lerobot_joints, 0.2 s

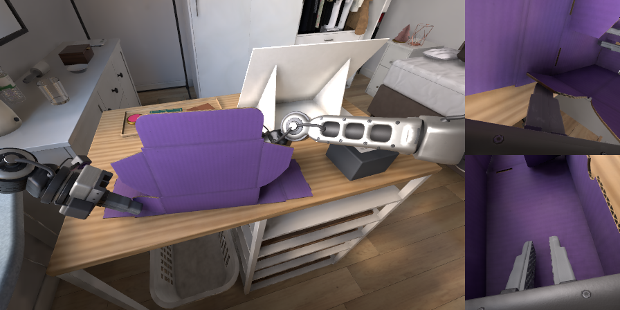R joints 75 44 -94 97 -69 43 -53, 451 -55 838, 3 70 -72, 100 -2 2, 19. L joints 92 67 -116 109 -44 45 9, 379 167 856, -4 -75 -66, -2 -66 75, 0. Torso joints 363. Base. Head -8 44. Camera 119 -12 1240, 71 -10 -69, -14 -99 0
{"right_j1.pos": 75.0, "right_j2.pos": 44.3, "right_j3.pos": -94.2, "right_j4.pos": 96.9, "right_j5.pos": -68.5, "right_j6.pos": 43.3, "right_j7.pos": -53.0, "right_grip.pos": 18, "left_j1.pos": 91.7, "left_j2.pos": 66.8, "left_j3.pos": -116.4, "left_j4.pos": 108.8, "left_j5.pos": -43.7, "left_j6.pos": 44.7, "left_j7.pos": 8.9, "left_grip.pos": 0, "t1.pos": 362.9, "forward.pos": 0.0, "left.pos": 0.0, "turn_left.pos": 0.0, "pan.pos": -8.0, "tilt.pos": 44.0}

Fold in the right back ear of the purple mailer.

{"right_j1.pos": 73.6, "right_j2.pos": 43.8, "right_j3.pos": -95.0, "right_j4.pos": 96.2, "right_j5.pos": -68.8, "right_j6.pos": 42.7, "right_j7.pos": -53.2, "right_grip.pos": 18, "left_j1.pos": 91.7, "left_j2.pos": 56.0, "left_j3.pos": -115.0, "left_j4.pos": 98.0, "left_j5.pos": -41.8, "left_j6.pos": 51.2, "left_j7.pos": 10.9, "left_grip.pos": 0, "t1.pos": 361.9, "forward.pos": 0.0, "left.pos": 0.0, "turn_left.pos": 0.0, "pan.pos": -8.0, "tilt.pos": 44.0}
